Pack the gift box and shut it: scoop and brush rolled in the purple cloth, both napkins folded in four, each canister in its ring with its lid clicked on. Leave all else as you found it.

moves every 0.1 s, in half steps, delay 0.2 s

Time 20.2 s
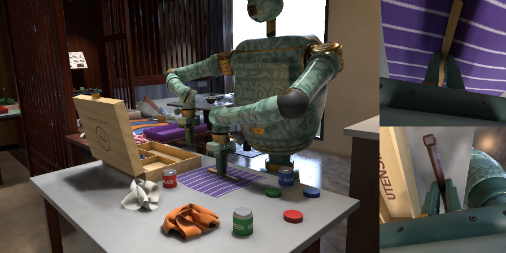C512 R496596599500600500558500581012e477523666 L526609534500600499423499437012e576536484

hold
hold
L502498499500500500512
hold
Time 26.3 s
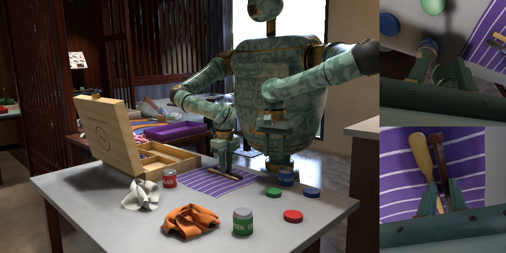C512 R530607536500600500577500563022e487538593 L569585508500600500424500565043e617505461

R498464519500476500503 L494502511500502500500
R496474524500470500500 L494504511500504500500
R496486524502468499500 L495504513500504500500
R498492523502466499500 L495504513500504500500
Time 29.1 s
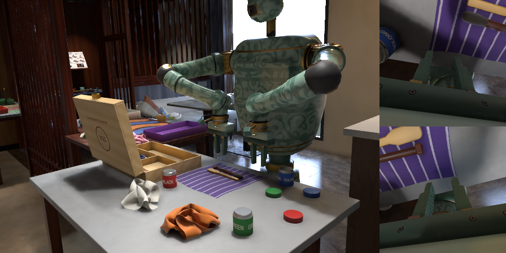C512 R528598565500600500438500578031e474516605 L560598528500600501436499577034e591517468

hold
R500506500500500500503 L500506500
R502514499500500500504 L500514500
R502524499 L500522500
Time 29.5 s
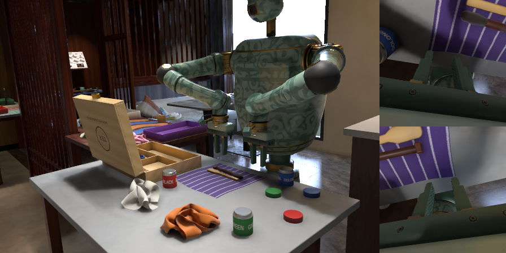C512 R528598565500600500437500577031e474516605 L559598528500600501437499578034e591517468

R502528499 L500528500497500499503
R502530499 L498530501
R503530501 L499528503
R502524499498502501503 L501524502
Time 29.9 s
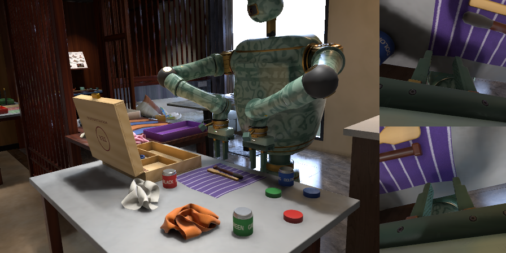C512 R528604565500600500437500577035e474519604 L559604528500600500437500578037e590519469

R502518499 L500518500e505518502
R502508499500500500500
hold
hold
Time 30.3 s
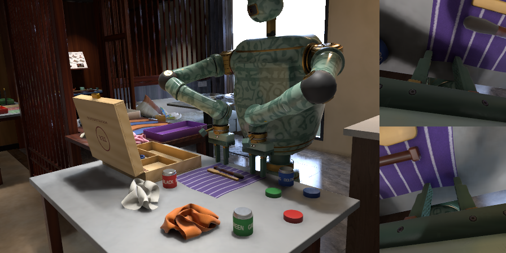C512 R528609565500600500437500578038e475523604 L559609528500600500437501578037e589523470

hold
R500502500 L501500502
L500502500
R501504502 L500504500
R501504502 L502504499
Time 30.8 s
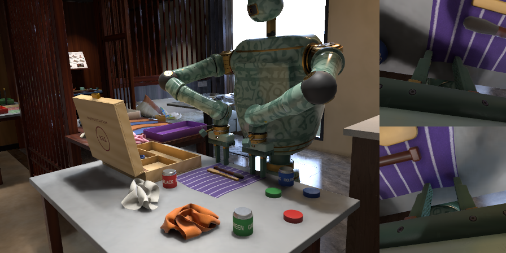C512 R528609565500600500437500578038e476523603 L559609528500600500437500578037e590524470

R500504500 L503504501
R500504500 L503506501
R502506499500500500495 L501506502500500500495
R502506499 L501504502
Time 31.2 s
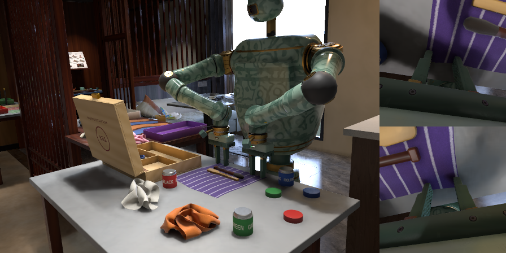C512 R528610565500600500437500578038e476524603 L559609528500600500437500578036e590524470

R502506499500500500490 L501504502499500498496
R502504499 L499504503
R502504499500500500497 L499504503500500500495
R504504498
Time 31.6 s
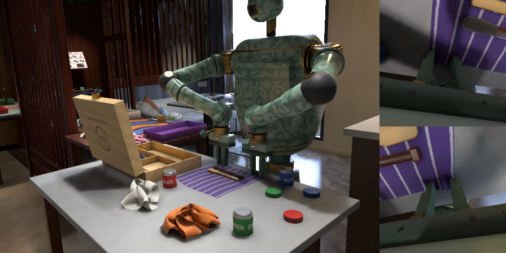C512 R529610565500600500437500578026e476524603 L559609529500600500437500578028e589524471

R504504498500500500495 L501504502499498498496
R501504497 L499504503
R501504497500500500496 L499504503500500500496
hold
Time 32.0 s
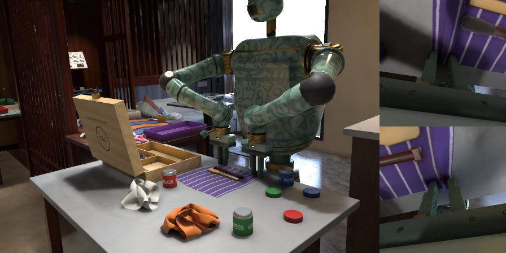C512 R529610564500600500437500578019e476524602 L558609529500600500436500577019e589524471

R504504498500500500496 L501504502500500500496
L499504503
R501504497500500500497 L499504503499500498497
R501504497 L499504503
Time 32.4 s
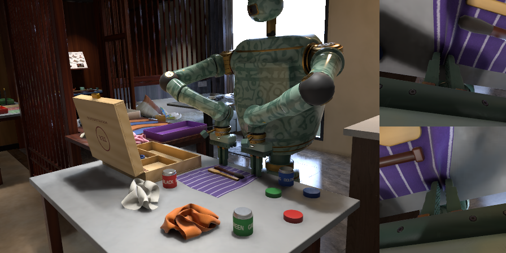C512 R530610564500600500437500578011e477524602 L558609530500600500436500577011e588525471

R503504496500500500497 L499504503500500500497
hold
R501504497 L499506503
R501504497 L497504504
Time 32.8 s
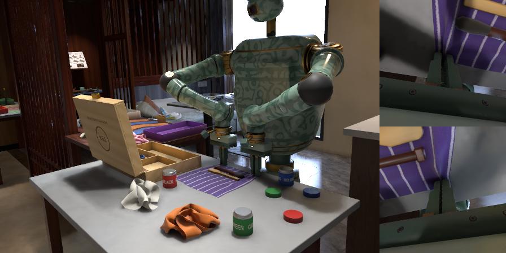C512 R530610563500600500437500578002e477524601 L558609530500600499436500577007e587525472

hold
R502504499
hold
hold
hold
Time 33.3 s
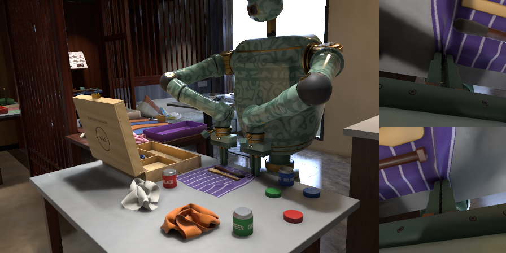C512 R530610563499600500437500578002e477524601 L557609531500600500437500577007e587525472

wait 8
R499496498 L499498498
R498490496 L497492499
R496480495501500497500 L494482496502500499500
R493474494503500496500 L491474495503500496500
R489474492504500494500 L488472493505500496500
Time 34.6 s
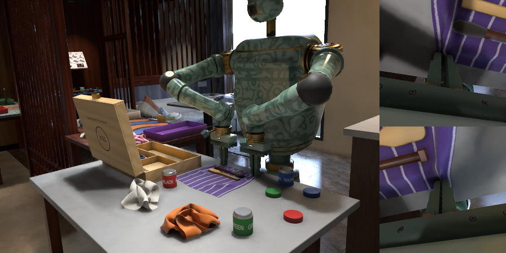C512 R530609562500600500437500578002e477524600 L557609530500600500436500577007e587524472

R486476489507500492500 L486476489506500493500
R485478487507500490500 L485478487507500492500
R485480487507500490500 L485480487508500489500
R482484486508500489500 L482484486508500489500
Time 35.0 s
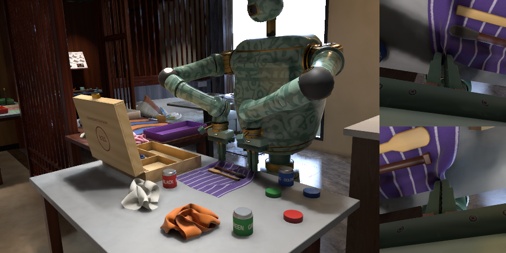C512 R528604561504600503437500578002e475520602 L554603529503600503437500577007e588520471

R482486484510500489500 L480486485510500489500
R482488484509500487500 L479490483510500489500
R482490484509500487500 L480490485510500489500
R485492487508500489500 L485492487507500490500
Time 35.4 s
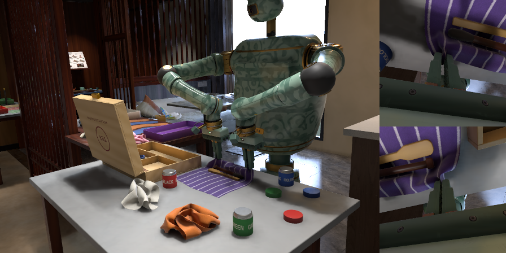C512 R524600558512599509437500578002e475517603 L551600526511599509437500578007e588518470

R489494490506500493500 L489494492506500493500
L496496495
hold
hold
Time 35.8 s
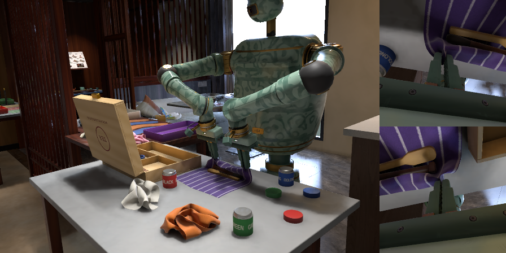C512 R521599555519597515437500578002e475517603 L547598523518597515437500578007e587517470

hold
L500500500
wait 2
L500502500
R500498500
hold
